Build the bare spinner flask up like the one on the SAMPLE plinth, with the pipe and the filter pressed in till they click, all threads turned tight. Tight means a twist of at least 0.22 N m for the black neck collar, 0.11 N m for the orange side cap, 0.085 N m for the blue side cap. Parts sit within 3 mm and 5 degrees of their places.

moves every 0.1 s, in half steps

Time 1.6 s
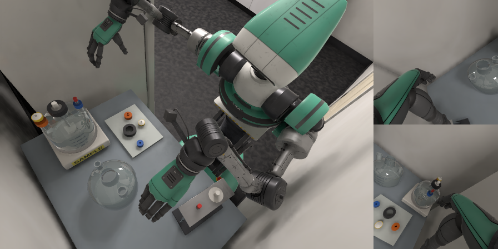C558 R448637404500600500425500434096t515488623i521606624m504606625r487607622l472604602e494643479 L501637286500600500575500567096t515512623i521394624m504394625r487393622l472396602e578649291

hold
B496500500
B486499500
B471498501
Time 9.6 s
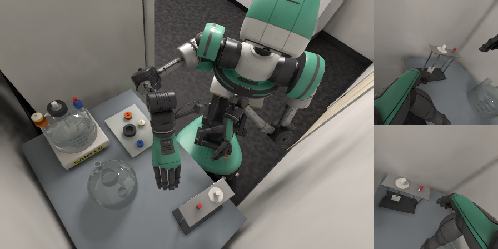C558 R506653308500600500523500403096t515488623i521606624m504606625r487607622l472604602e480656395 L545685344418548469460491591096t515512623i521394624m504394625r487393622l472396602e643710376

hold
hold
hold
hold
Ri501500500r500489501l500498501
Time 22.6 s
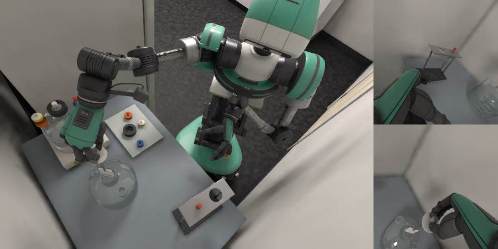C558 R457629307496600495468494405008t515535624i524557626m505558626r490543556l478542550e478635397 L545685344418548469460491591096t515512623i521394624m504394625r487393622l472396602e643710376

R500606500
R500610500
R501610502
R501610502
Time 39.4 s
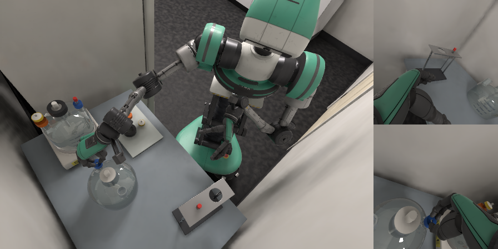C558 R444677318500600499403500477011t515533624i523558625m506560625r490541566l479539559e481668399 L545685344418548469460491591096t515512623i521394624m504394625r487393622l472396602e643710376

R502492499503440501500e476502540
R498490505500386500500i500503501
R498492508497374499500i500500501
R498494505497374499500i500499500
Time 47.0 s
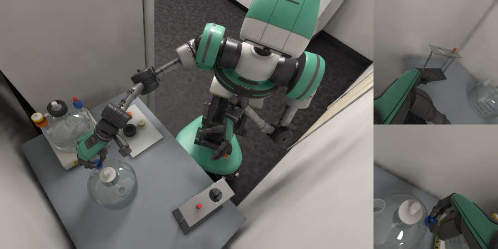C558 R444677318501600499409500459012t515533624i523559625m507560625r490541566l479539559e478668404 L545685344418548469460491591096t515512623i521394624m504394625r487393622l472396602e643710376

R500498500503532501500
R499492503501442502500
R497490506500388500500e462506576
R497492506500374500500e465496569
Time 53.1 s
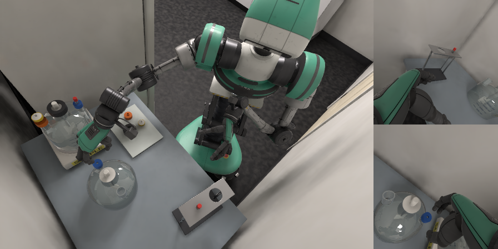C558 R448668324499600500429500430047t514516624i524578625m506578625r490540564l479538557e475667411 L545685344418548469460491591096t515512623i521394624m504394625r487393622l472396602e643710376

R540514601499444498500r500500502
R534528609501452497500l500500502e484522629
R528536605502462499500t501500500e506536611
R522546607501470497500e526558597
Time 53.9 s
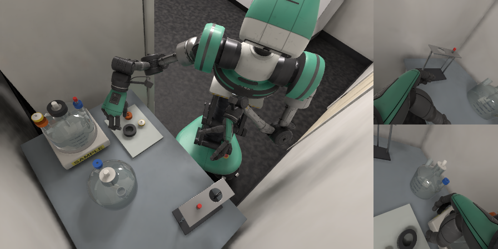C558 R457683367499600498471498404047t515516624i524578625m506578625r490540566l479538559e483689452 L545685344418548469460491591096t515512623i521394624m504394625r487393622l472396602e643709376

R494568615504492498500
R492574607502500499500
R492582598502512499500
R495562569503514501500
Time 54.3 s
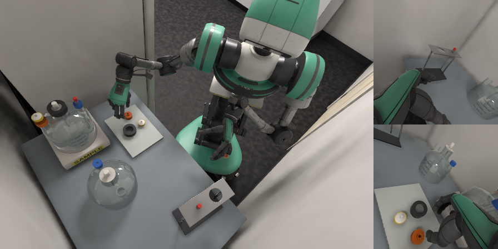C558 R456698388500600498472498404047t515516624i524578625m506578625r490540566l479538559e502700465 L545685344418548469460491591096t515512623i521394624m504394625r487393622l472396602e643710376

R498530533504508500500
hold
hold
R504532503
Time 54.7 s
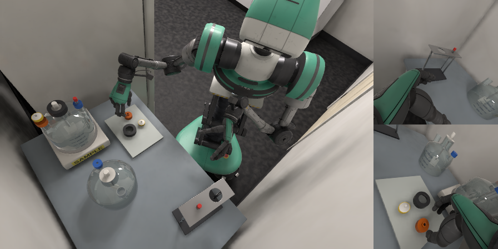C558 R455702392500600500468500405047t515516624i524578625m506578625r490540566l479538559e506701468 L545685344418548469460491591096t515512623i521394624m504394625r487393622l472396602e643710376

R509560504
R509572504
R504560503
R500536500
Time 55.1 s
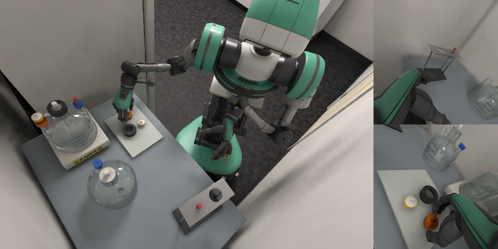C558 R456714393500600501468500405047t515516624i524578625m506578625r490540566l479538559e514703470 L545685344418548469460491591096t515512623i521394624m504394625r487393622l472396602e643710376

R500514500
hold
hold
Rt500502500i500498500m500498500
R501498502t500508500i500492500m500492500
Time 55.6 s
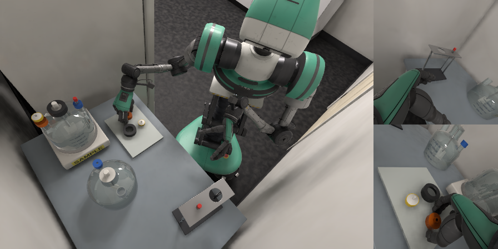C558 R456716393500600500468500405047t515516624i524577625m506578625r490540566l479538559e514704470 L545685344418548469460491591096t515512623i521394624m504394625r487393622l472396602e643710376

Rt500511500i500489500m500489500
Rt500511500i500489500m500489500
R500498500t500502500i500499500m500499500
Rt501505499i499500499m500499499l500501500
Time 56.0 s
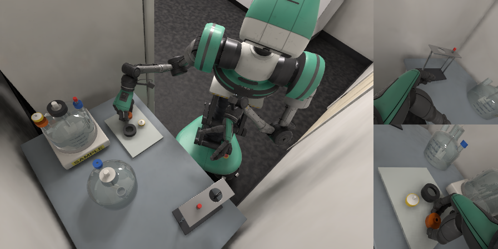C558 R456716393500600500468500405033t515521625i524569626m506570626r490540566l479538559e514704470 L545685344418548469460491591096t515512623i521394624m504394625r487393622l472396602e643710376

Rt501512497i499497499m500496498r500500497l501501498
R500496500t502516496i499493498m500492497
R500478500t501515496l501501497
R500456496t501515496i499490498m500490497r500500497
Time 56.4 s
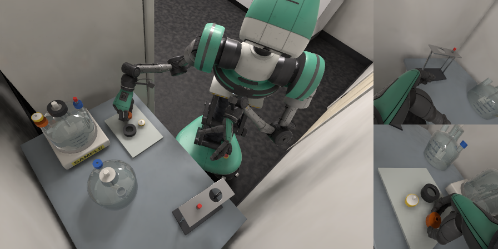C558 R456715393500600501468500405031t516524624i524570625m506571625r491540563l479540557e514703470 L545685344418548469460491591096t515512623i521394624m504394625r487393622l472396602e643710376

R503432464498490501500l500500498
R506418428500480500500r500500497l500500498
R510418397500478500500t501516496i499492498r499500497l500500498
R510428385500482500500
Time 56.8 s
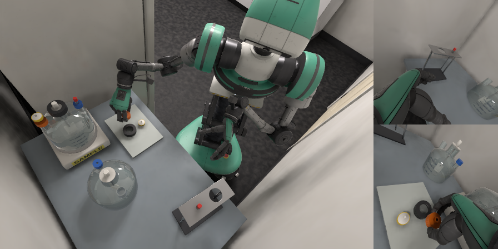C558 R457700381500600500478500402031t515523624i524568625m506570625r490540560l479540554e498698462 L545685344418548469460491591096t515512623i521394624m504394625r487393622l472396602e643709376

R514434380499484498500t501517496r500501497l500501498
R516436379499486498500
R515438378497486499500e427436412
R515438378498486501500r499501499l500501498e439434406
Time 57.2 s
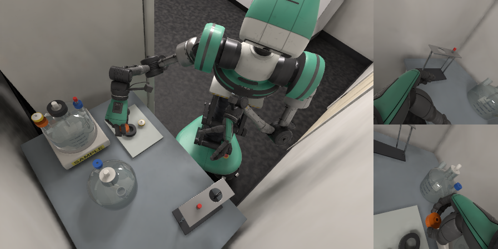C558 R460687356500600501489501401031t515523624i524568625m506570625r490541557l479541552e480686446 L545685344418548469460491591096t515512623i521394624m504394625r487393622l472396602e643710376

R516438375498488501500e455436397
R516438375497488499500e475444384
R516440375496488500500r500501499e497454374
R517442372496486500500
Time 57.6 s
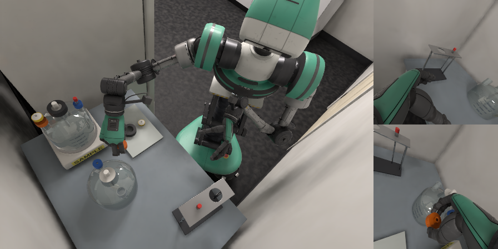C558 R463674332500600501497501400031t515523624i524568625m506570625r490542556l478542551e474674423 L545685344418548469460491591096t515512623i521394624m504394625r487393622l472396602e643709376

R518444370496486502500
R519448369498484501500
R518458371498480501500
R517468377496476502500
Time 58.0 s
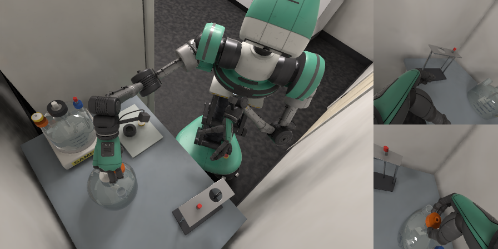C558 R466664306501600502508502400031t515523624i524568625m506570625r490543556l478542551e481661396 L545685344418548469460491591096t515512623i521394624m504394625r487393622l472396602e643709376

R514482417496482502500
R509492463
hold
hold
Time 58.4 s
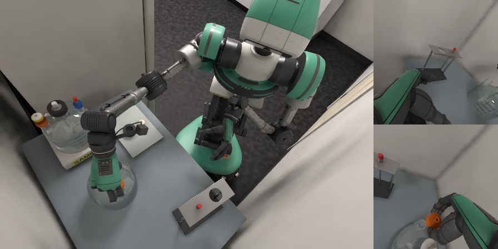C558 R467662296500600501516501401031t515523624i524568625m506570625r490543556l478542551e486654388 L545685344418548469460491591096t515512623i521394624m504394625r487393622l472396602e643709376

hold
hold
hold
R504500498
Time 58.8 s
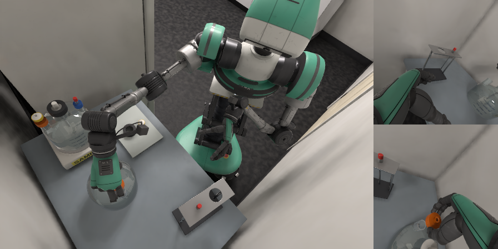C558 R468662296500600500516500401031t515523624i524568625m506570625r490543556l478542551e486654388 L545685344418548469460491591096t515512623i521394624m504394625r487393622l472396602e643709376

hold
hold
hold
R500528500
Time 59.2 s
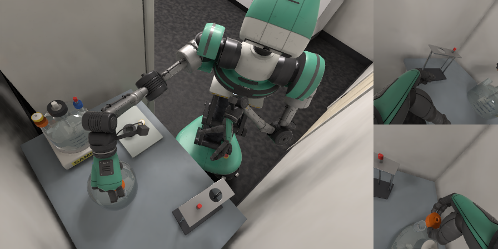C558 R468662296500600500516500401031t515523624i524568625m506570625r490543556l478542551e486654387 L545685344418548469460491591096t515512623i521394624m504394625r487393622l472396602e643709376

R500558500
R498576501
R500570500
R500560500
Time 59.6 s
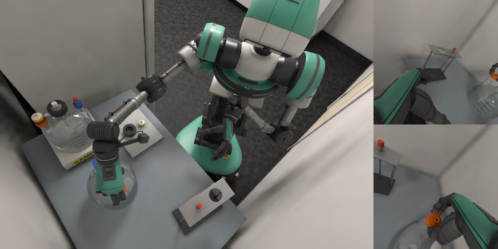C558 R468675295500600500516500401031t515523624i524568625m506570625r490543556l478542551e486662390 L545685344418548469460491591096t515512623i521394624m504394625r487393622l472396602e643709376

R501544502500508500500
R500524500500546500500
R502508499500586500500
R502508499500610500500
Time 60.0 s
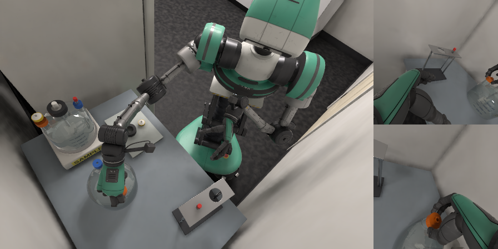C558 R468680295500600500487500401031t514523624i524568625m506570625r490543556l478542551e485668394 L545685344418548469460491591096t515512623i521394624m504394625r487393622l472396602e643709376

R502506499500610500500
R502506499500574500500
R503506501500532500500
hold
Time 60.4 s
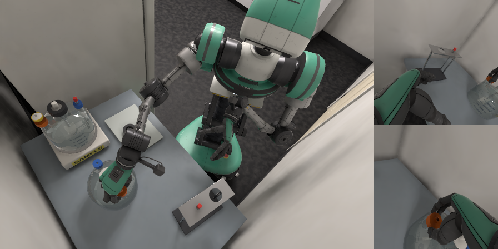C558 R468681295500600499439499421031t514524624i524568625m506570625r490543556l478542551e488669392 L545685344418548469460491591096t515512623i521394624m504394625r487393622l472396602e643709376

hold
Rt503512498i499495499m500493498
R501502502t501504500i499498500m500497500
R501482502t500499500i500501500m500501500
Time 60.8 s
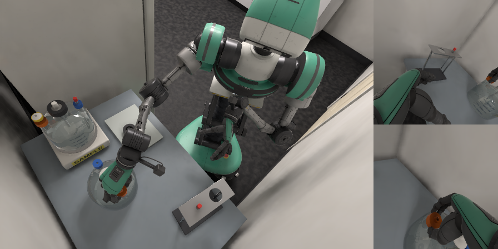C558 R468680295500600499439499421032t514523624i524569625m506571626r490543556l478542551e488669392 L545685344418548469460491591096t515512623i521394624m504394625r487393622l472396602e643709376

R502462504i500501500m500501500
R502462504t500498499i500501499m500501499
R502478504t500497500i500502500m500502500
Rt500495500i500506500m500504500r500500503l500498504
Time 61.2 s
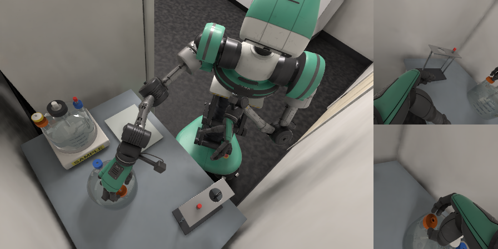C558 R468675296500600499439500421036t514521624i525571625m506573625r490543556l478542551e488667390 L545685344418548469460491591096t515512623i521394624m504394625r487393622l472396602e643709376

Rr500499504l500499503
Rt501497500i499504500r500498507l501498506
Rm500501500r500499504
R498498501r500501504l500500503
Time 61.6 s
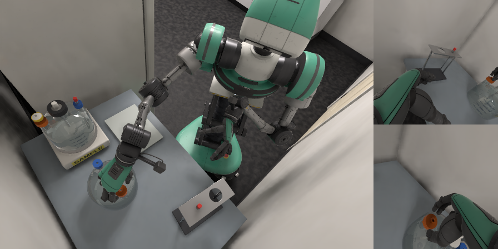C558 R468675296500600500439500421044t515518624i524576625m506576625r490541562l479539557e488667390 L545685344418548469460491591096t515512623i521394624m504394625r487393622l472396602e643709376

Rr500500502l500500502
R498498501r500500502l500500502
Rt500500501l501499502
Rr500499501
Rr500499501
R500500500501490502500t500505500i500495500m500494500r500499501
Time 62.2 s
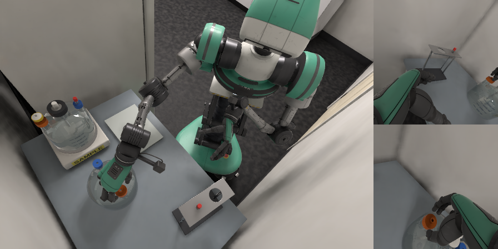C558 R468675296500600500439500421044t515517625i524576625m506576625r490541565l479539559e488667390 L545685344418548469460491591096t515512623i521394624m504394625r487393622l472396602e643709376

R498500501501470502500t500511500i500490500m500489500
R498500501500454500500t501504499i500499500m500499499
R498500501499448498500t501510498i500497500m500497499r500500498l500501498
R500500500500446500500t500502500i500498500m500497500r500500501l500501500
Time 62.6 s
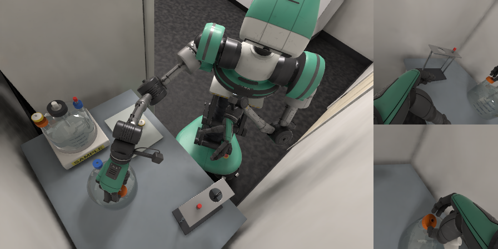C558 R467675296500600500462500407031t515525624i524571625m506571625r490540565l479539559e486667392 L545685344418548469460491591096t515512623i521394624m504394625r487393622l472396602e643709376

R498500501500448500500m500496501r500500501l500500501
R498498501500448500500t500500501i500496500m500496501
R498498501500448500500t500504500i500498500m500499500r500500499l500499500
R500498500500448500500t501511497i499495499m500495498r500500497l500500497
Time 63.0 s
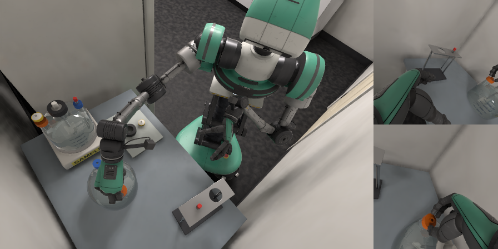C558 R467675296500600500499500400023t515528624i524566625m506566626r490540566l479539560e485664392 L545685344418548469460491591096t515512623i521394624m504394625r487393622l472396602e643709376

R500500500500448500500t500501499i500500501m500499499r500501500l501500500
R498504501499458498500t500497500i500500501m500501500r500500501
R498514501500478500500t499494502m500502501l500500502
R498520501500520500500
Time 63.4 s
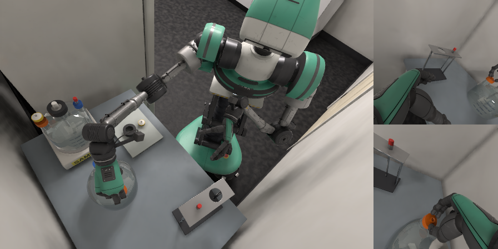C558 R467676296500600500526500404022t515529624i523565626m506565625r490540566l479539560e486661390 L545685344418548469460491591096t515512623i521394624m504394625r487393622l472396602e643709376

R500514500501574502500
R501514502502612499500i500501500
R502514499502626499500
R499514498502628499500
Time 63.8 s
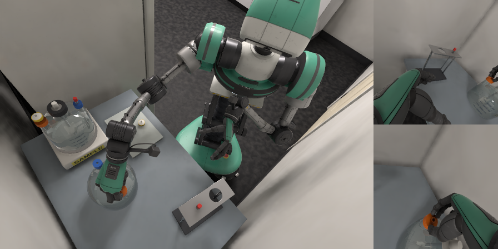C558 R467676296501600499464499407022t515528625i524565625m506565625r490540566l478539560e486667393 L545685344418548469460491591096t515512623i521394624m504394625r487393622l472396602e643709376

R499512498503630501500
R499512498503630501500
R499510498503630501500
R500504500503576501500
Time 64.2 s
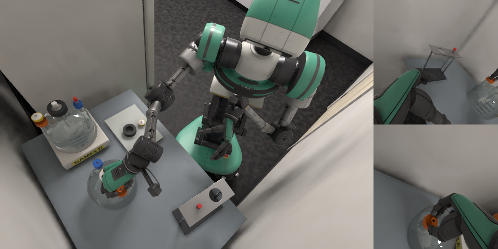C558 R467677295501600499405500469021t515528625i523564625m506564625r490540566l478539560e496663382 L545685344418548469460491591096t515512623i521394624m504394625r487393622l472396602e643709376

R501494502503482501500i501503501m500502501e485500510
R499490503503408501500m500501501
R498492505500378500500
R500494504497372499500i500499500
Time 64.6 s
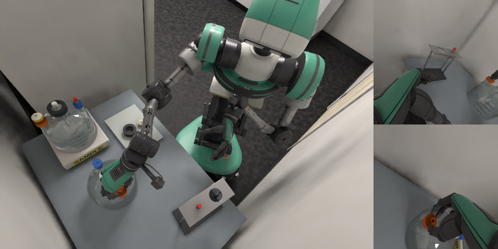C558 R467676296500600501425501434024t515528625i524566626m506566626r490540566l478539560e490666387 L545685344418548469460491591096t515512623i521394624m504394625r487393622l472396602e643710376

R499496503497372499500
R498498501498374501500
R496498500499374498500
R496502500497400499500
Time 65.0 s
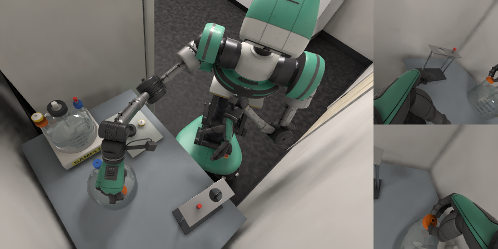C558 R467676296500600501503501400023t515528625i524565626m506566626r490540566l478539560e486664391 L545685344418548469460491591096t515512623i521394624m504394625r487393622l472396602e643709376

R496512500497446499500
R498518501498510501500
R501514502500572500500
R501514502502612499500m500500499
